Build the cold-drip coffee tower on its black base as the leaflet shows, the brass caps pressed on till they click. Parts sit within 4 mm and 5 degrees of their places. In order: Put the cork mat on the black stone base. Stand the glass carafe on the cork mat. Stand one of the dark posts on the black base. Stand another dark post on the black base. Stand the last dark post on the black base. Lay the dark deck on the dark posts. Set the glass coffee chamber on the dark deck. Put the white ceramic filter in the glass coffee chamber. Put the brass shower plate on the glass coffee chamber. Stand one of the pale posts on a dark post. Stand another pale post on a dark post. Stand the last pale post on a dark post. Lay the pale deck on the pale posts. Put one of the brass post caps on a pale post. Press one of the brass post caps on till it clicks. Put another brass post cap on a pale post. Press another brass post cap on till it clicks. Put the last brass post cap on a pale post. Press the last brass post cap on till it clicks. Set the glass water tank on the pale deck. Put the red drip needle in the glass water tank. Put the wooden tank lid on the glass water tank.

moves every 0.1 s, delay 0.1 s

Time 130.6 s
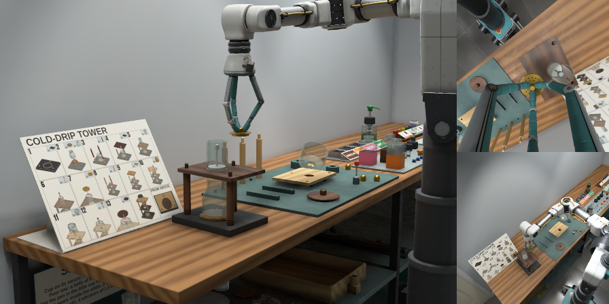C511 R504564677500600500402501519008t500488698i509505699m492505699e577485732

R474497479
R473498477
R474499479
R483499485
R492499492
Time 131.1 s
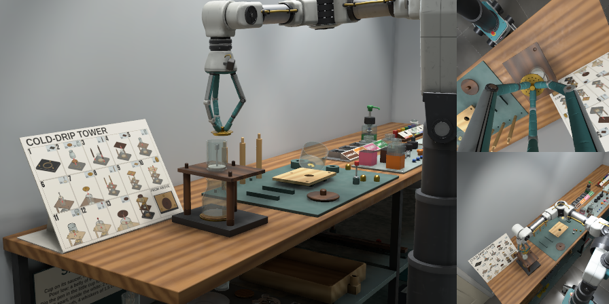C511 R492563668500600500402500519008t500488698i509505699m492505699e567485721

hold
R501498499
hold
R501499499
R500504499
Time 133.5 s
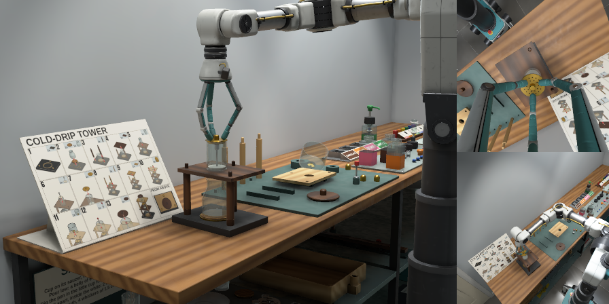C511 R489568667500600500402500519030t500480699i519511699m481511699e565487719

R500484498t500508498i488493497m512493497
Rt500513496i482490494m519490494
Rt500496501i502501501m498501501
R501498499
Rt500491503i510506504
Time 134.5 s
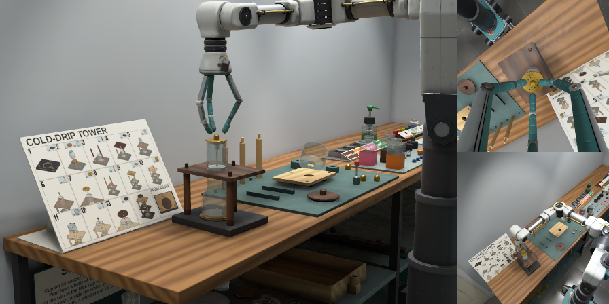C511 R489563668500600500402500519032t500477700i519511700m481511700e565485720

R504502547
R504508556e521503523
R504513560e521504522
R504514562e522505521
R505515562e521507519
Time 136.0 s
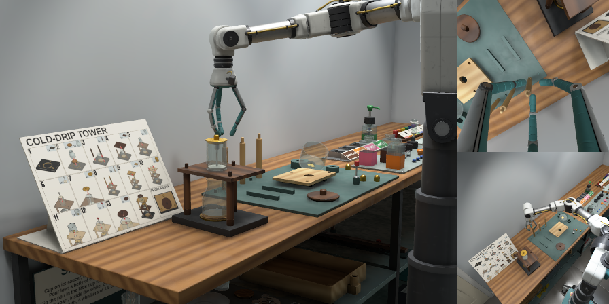C511 R494578745500600500402500519034t500476700i520512700m480512700e585491738

R502502514
R501499503
R501498499500500500500
hold
hold
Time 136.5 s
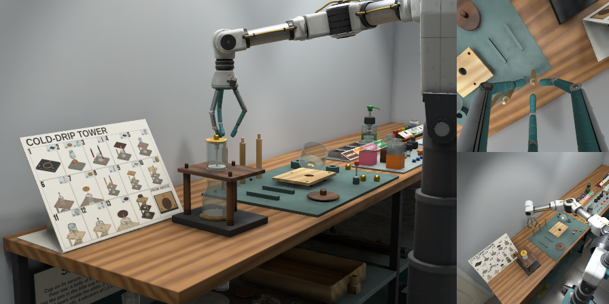C511 R495580754500600500402500519034t500476700i520512700m480512700e585491738

hold
R500507498
R499516497
R499524497
R500525498
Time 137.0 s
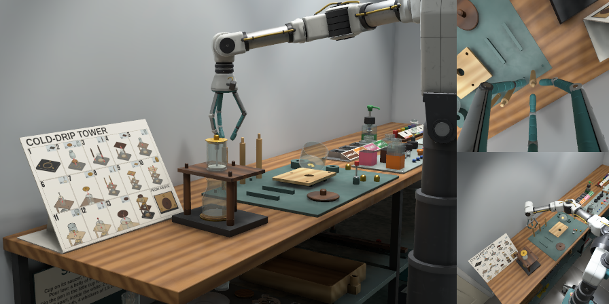C511 R494584753500600500402500519034t500476700i520512700m480512700e584493737

R501523499
R501520498
R501513498
R501505498501500500500
hold
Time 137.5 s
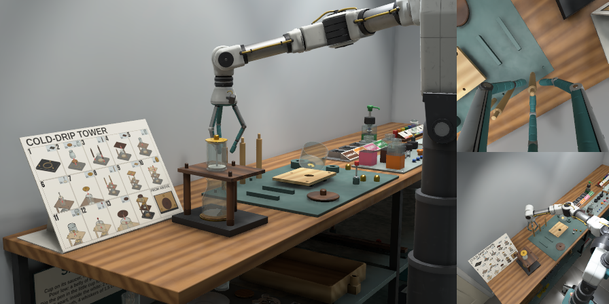C511 R494593753500600500402500519034t500476700i520512700m480512700e582498734

hold
hold
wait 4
Rt500505500i496497500m505497500
hold
Rt500505500i495497500m505497500
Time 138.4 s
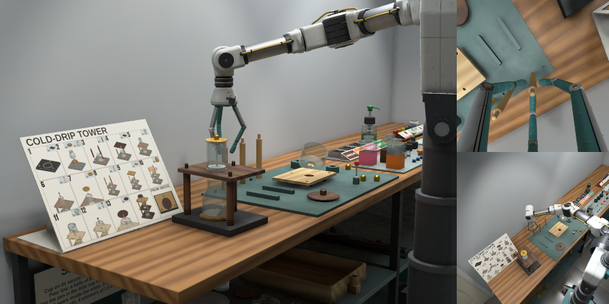C511 R494593753500600500402500519028t500479700i518510700m482510700e582498734

Rt500505500i495498500m505497500
Rt500505500i495498500m505497500
Rt500505500i495498500m505497500
Rt500503499i496497498m505497498
Rt500510496i487492494m514492494
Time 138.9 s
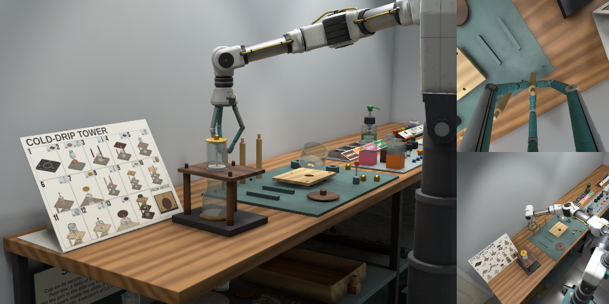C511 R494593753500600500402500519017t500485700i513508700m487507701e582498734

Rt500517493i479487490m522487489
Rt500519492i476486489m524486488
R501494498t500518493
R501486498i476487489
R501479499
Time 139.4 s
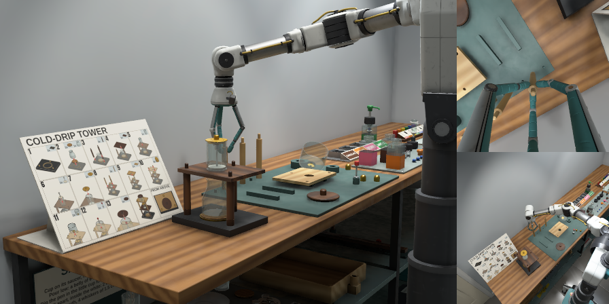C511 R494593753500600500402500519014t500487698i512507699m489507699e582498734

R501478498e502487503
R501482498e501489502
Re497495499
R501495498
hold
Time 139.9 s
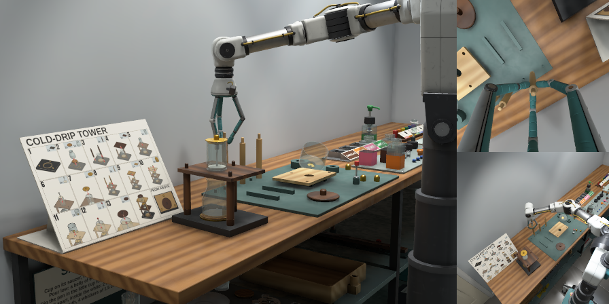C511 R494586753500600500402500519014t500487698i512507699m489507699e584494736

hold
hold
R505492487
R509486474
R514478460
R517475452
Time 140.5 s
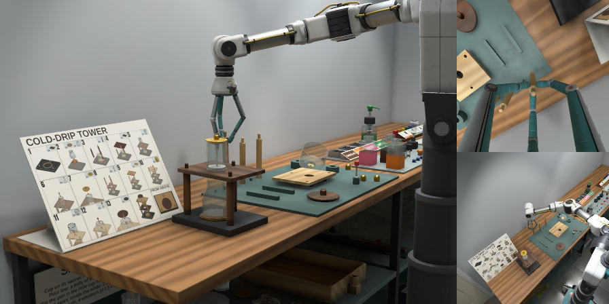C511 R495584750500600500402500519014t500487698i512507699m489507699e586493738

R515476454
R512479460499500500500
R508483468
R507485472t500517494i475487489m524486489e504492503
R508482466
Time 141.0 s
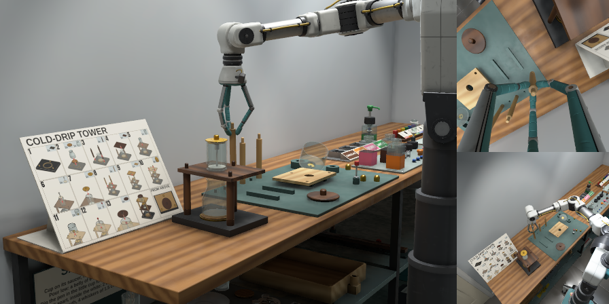C511 R501575732500600500402500519014t500487698i512507699m489507699e592489743

R509477456
R510473447
R510471443
R509470441e491489495
R507470441499500500500e488488493
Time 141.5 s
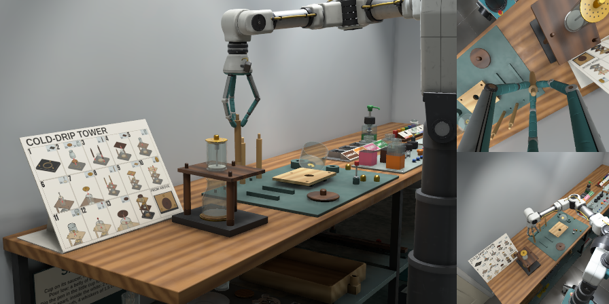C511 R505565712500600500402500519014t500487698i512507699m489507699e591485743

R505470441e484486490
R504472442
R502477449500500500500
R502485457
R501492466
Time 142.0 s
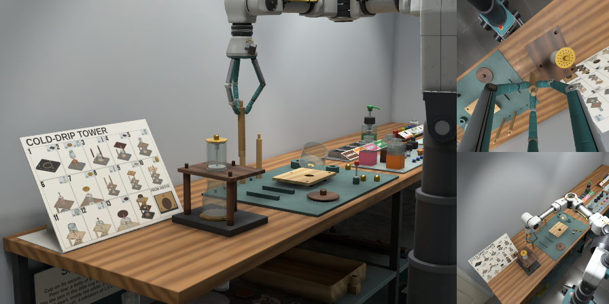C511 R507553687499600500402499519014t500487698i512507699m489507699e584479738

R500495469
R498498461499500501500
R496498450
R494499441e472498473
R493498439i474488489
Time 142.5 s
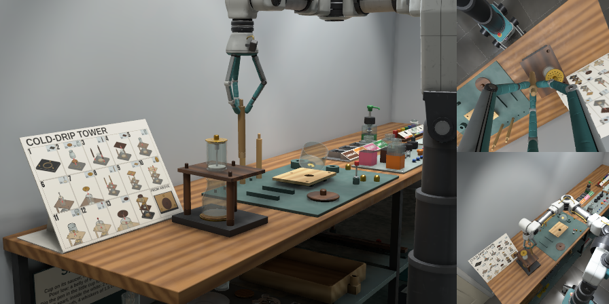C511 R506551670499600499402499519014t500487698i512507699m489507699e576479731

R494499447
R496498458500500501500
R498499475
hold
hold
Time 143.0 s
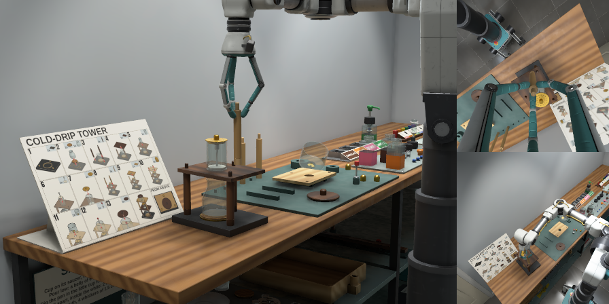C511 R503551649498600499402498519014t500487698i512507699m489507699e565478719

Rt500516495m525487489
hold
hold
hold
hold
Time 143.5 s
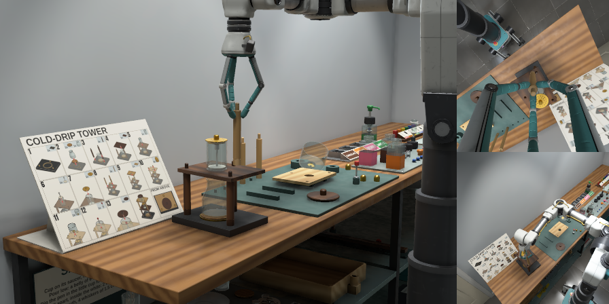C511 R503551649498600499402498519014t500487699i512507699m489507699e565479719

R500500498
hold
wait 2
R494502497501500499500
R487506495
R486511494501500498500
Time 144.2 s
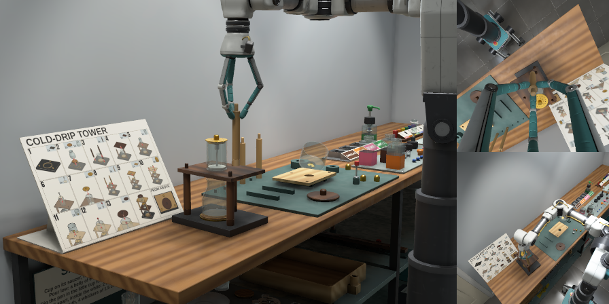C511 R502551649498600499402498519014t500487699i512507699m489507699e564479718

R491513496501500499500
R497514498
R500514499
R501510498
hold
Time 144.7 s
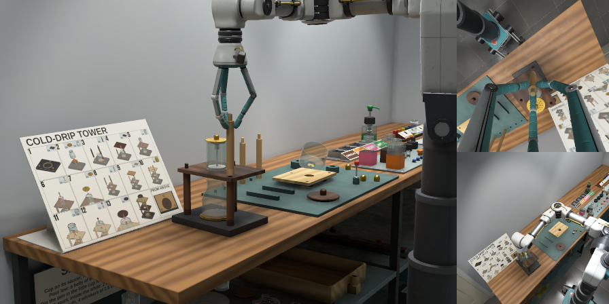C511 R499558648500600500402500519014t500487699i512507699m489507699e562482715

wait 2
Rt500512496i481490492m519489492
Rt500504499i493497498m506496498
Rt500499500i501500500m499500500
Rt500499500i501501500m499501500
Rt500498500i501501500m499501500
Rt500498500i501501500m499501500
Rt500494500i505503500m495503500
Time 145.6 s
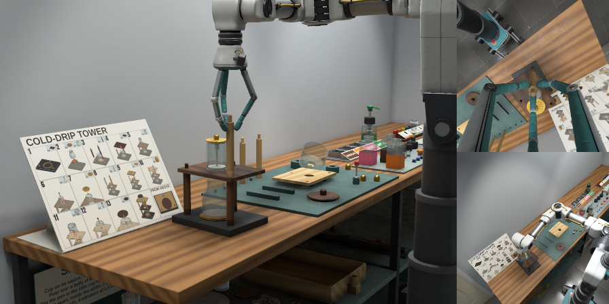C511 R499559648500600500402499519019t500485699i514509699m487508700e562483715

Rt500494500i506503500m494503500
Rt500495500
Rm497501500
R500497499i501500500
R500486499
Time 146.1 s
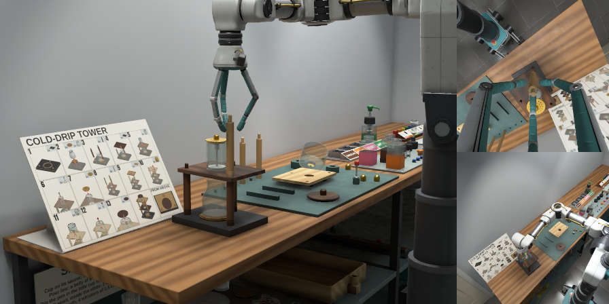C511 R499559648500600500402500519033t500477699i520512699m480512700e562483715

R500473499
R501466498e500480501
R502468499
R501476504
R502485511
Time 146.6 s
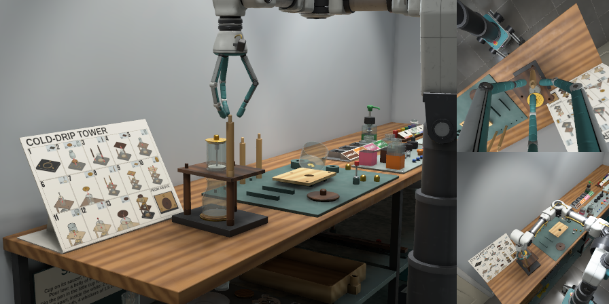C511 R499549648499600500402499519033t500477699i520512699m480512700e562477715

R502494523
R504500535
R505507547
R506513555
R506516559
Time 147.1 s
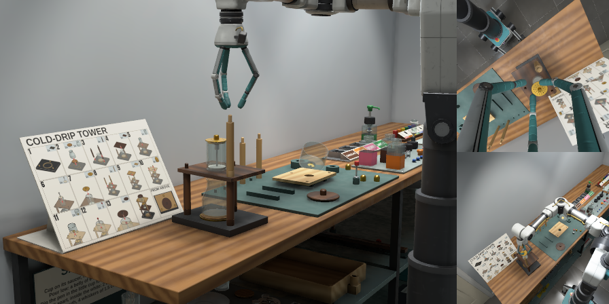C511 R500546660499600500402499519033t500477699i520512699m480512700e567476722

R506517559e529508529
R506517559e528507526
R505517559e528507524
R505517559e528509522
R505518559e527507520
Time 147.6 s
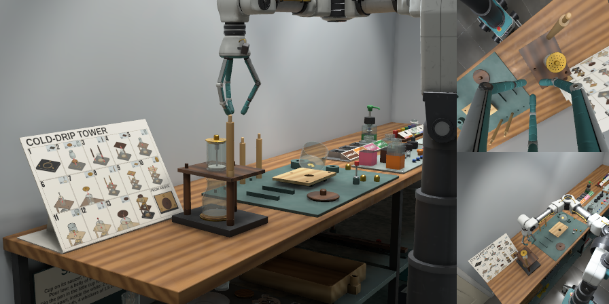C511 R502554687500600500402500519033t500477699i520512699m480512700e581480736

R506517559
R506517559
R506516559
R505517559
R505517559
